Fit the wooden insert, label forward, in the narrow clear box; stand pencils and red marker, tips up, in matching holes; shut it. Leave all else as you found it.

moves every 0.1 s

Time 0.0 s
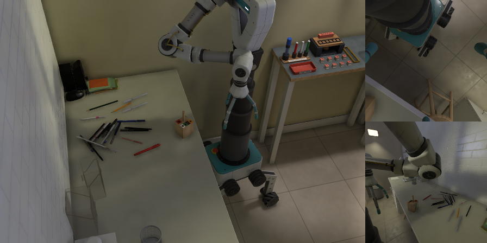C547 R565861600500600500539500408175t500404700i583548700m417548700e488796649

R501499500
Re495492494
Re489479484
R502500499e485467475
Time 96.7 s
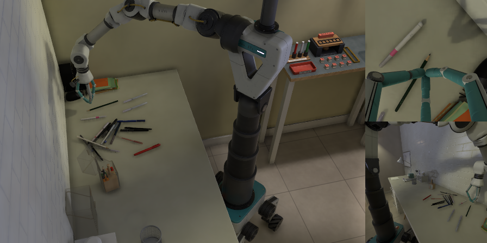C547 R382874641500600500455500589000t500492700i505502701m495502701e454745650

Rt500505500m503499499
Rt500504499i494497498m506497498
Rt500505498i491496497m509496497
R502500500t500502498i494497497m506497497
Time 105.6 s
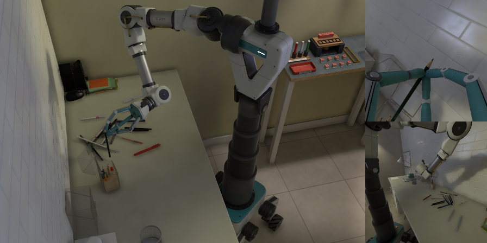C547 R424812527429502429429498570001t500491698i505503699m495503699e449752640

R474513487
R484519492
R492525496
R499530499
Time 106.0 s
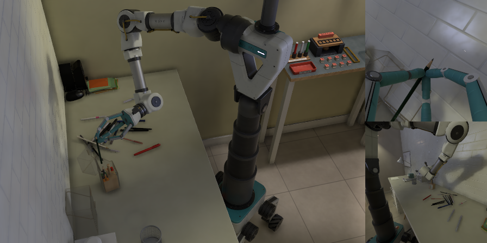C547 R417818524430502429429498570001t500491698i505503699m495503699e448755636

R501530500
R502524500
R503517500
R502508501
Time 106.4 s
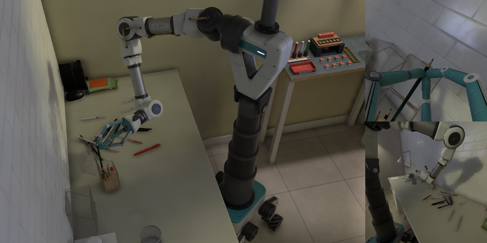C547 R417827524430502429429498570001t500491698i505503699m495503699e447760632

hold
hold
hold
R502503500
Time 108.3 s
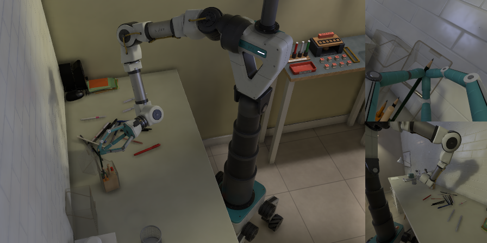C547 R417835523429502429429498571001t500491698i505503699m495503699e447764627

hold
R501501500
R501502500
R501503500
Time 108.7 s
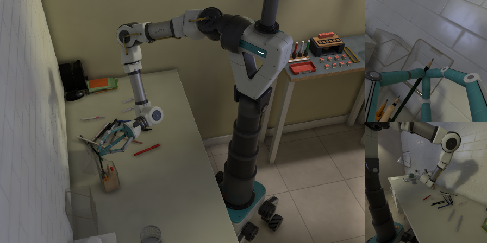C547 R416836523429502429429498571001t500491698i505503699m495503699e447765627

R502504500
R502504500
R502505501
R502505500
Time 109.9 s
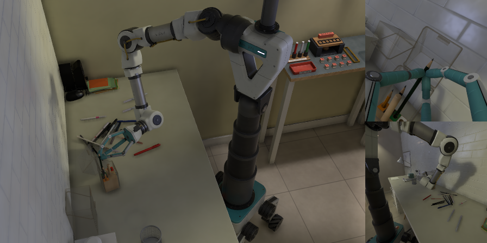C547 R416843523429502429429498571001t500491698i505503699m495503699e448769624

hold
R501501500
hold
hold
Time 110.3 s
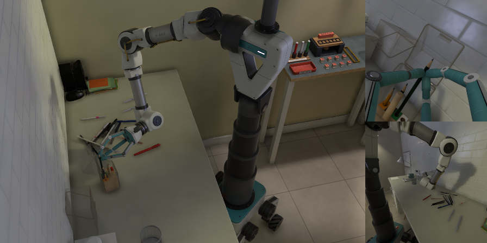C547 R416844523429502429429498571001t500491698i505503699m495503699e448770623

hold
hold
Rt500503499i496498498m504498498
Rt500499501i503501500m497501500
Rt500496501i507504500m493504500
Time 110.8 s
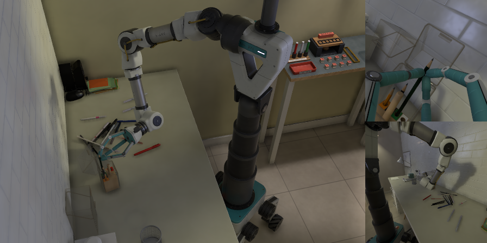C547 R416844523429502429429498571003t500490699i506504699m494503699e448770623

Rt500495501i507504501m493504501
Ri505503501
R502498501t500499500
R502495502
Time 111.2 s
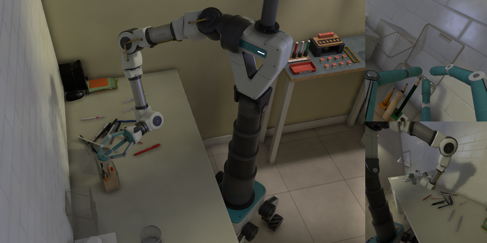C547 R416844523429502429429498571015t500486699i512507700m488507700e448770623

R504492503
R508485506
R512479510
R518474517
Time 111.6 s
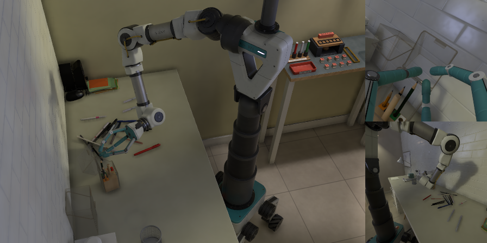C547 R419839526429502429429498571015t500486699i512507700m488507700e448767626

R521473521
R520478519
R515484514
R509491507
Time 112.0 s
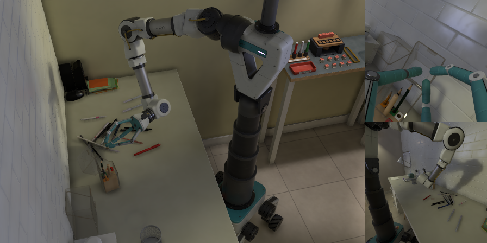C547 R425832532429502429429498571015t500486699i512507700m488507700e449763633

hold
hold
hold
R500500501498502498500t500497500i503501500m498501500
R499502503495504495500m497502500e499503495
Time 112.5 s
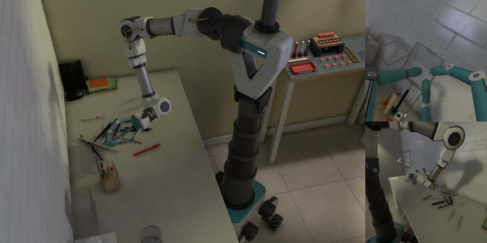C547 R425832532429502430430499571017t500485699i513507700m487507700e449762634

R496506506490509490500i502501500
R494509509486513485500i501501500
R492511511482517482500
R492511512480519481500
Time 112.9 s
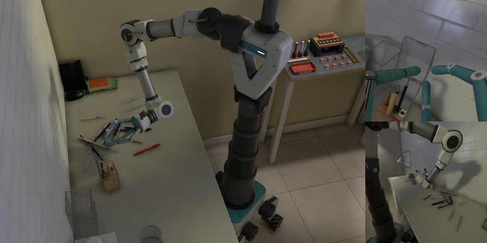C547 R422835536421504439441520578022t500483699i515509700m485509700e449766631

R491512512479520481500
R491512512479520481500
R491511512479520481500
R492511512479521482500
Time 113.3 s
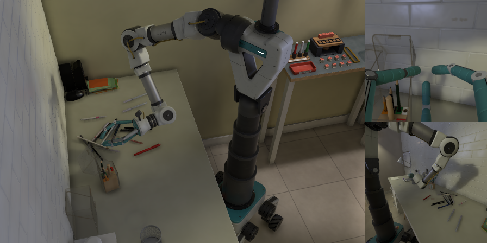C547 R418840541410510457468551580022t500483699i515509700m485509700e451772629

R492511512478521483500
R491511512478522484500e503510493
R491510512478522485500
R492509511478523486500
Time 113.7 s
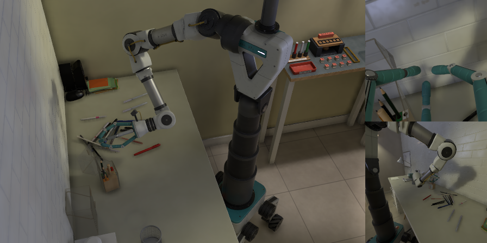C547 R414845547405520478500574567022t500483699i515509700m485509700e452776627

R492510511478523487500
R493510511478523488500
R492509511478523488500
R492509511478524488500
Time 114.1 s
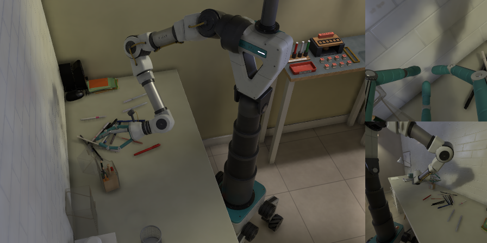C547 R411849552405531497527587541022t500483699i515509700m485509700e454779625

R492508511478524488500
R492508511479525489500
R492508511479525490500
R492508510479526490500
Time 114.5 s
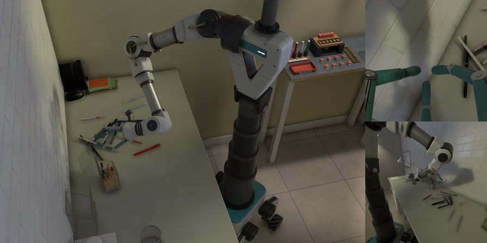C547 R408854557412545514546589506022t500483699i515509700m485509700e455781625

R492508511479526490500e498497502
R492508511479526491500e498495503
R492508511479526491500
R492508511479526491500
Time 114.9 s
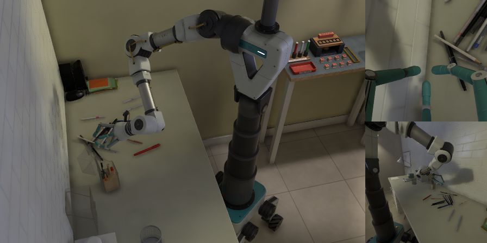C547 R405858562424559527551580469022t500483699i515509700m485509700e454780625

R493507511480526491500
R493507511480526491500
R493506511481527491500
R493507511481527491500
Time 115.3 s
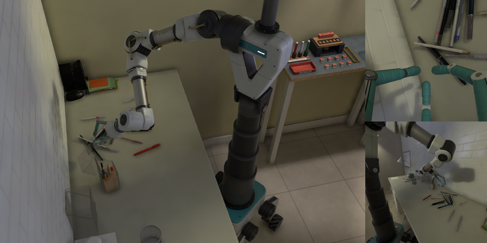C547 R404862566441574532544563436022t500483699i515509700m485509700e454778628

R492506511481527490500
R493507511481527490500
R493507511482527490500
R493507511482527490500
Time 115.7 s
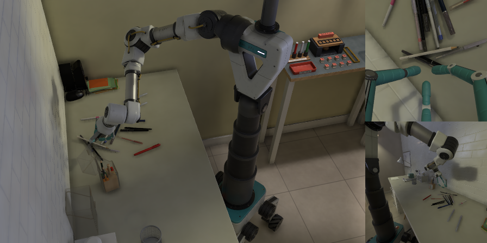C547 R402866570461587530524542412022t500483699i515509700m485509700e454775631

R493507511482527490500
R493506513482528490500
R493506513482528489500
R494507513482527489500
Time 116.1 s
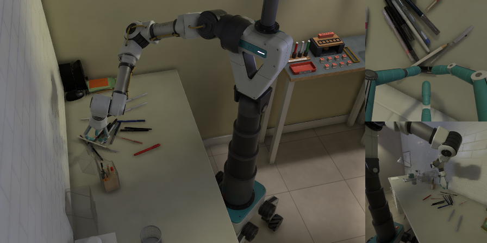C547 R401870573480596520497520402022t500483699i515509700m485509700e454770636

R494507512482526489500
R494506511483525490500
R496504509487520491500
R497502506491514494500
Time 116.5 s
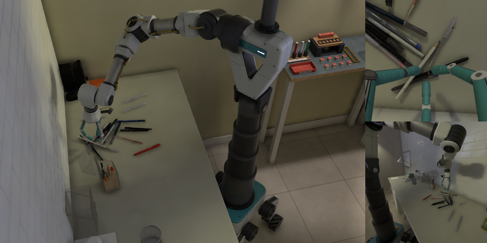C547 R399873576496600504469503405022t500483699i515509700m485509700e455766641

R499501503495508496500
hold
hold
hold
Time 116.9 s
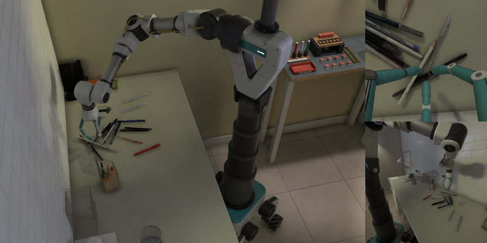C547 R399874576500600500462500407022t500483699i515509700m485509700e455765642

R506503499504497499500
R511509498509494498500
R517517495516489496500
R520521493520487495500
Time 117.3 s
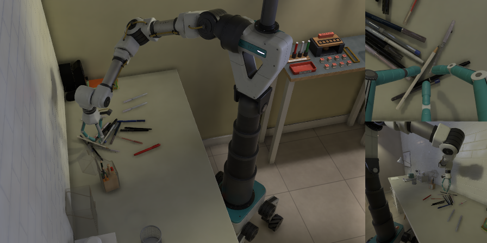C547 R401876577502600506467506406022t500483699i515509700m485509700e454770637

R518522493518488495500
R513519495513492497500
R508515498508496499500
R504510499
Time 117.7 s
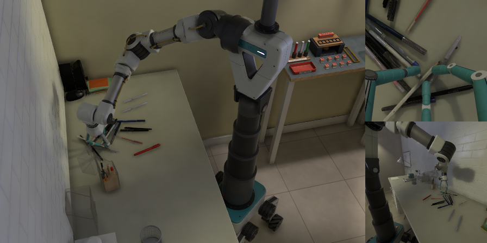C547 R407884576505596526480527406022t500483699i515509700m485509700e454780626

R501505496501499500500
R500502493
R500499491
R500497492
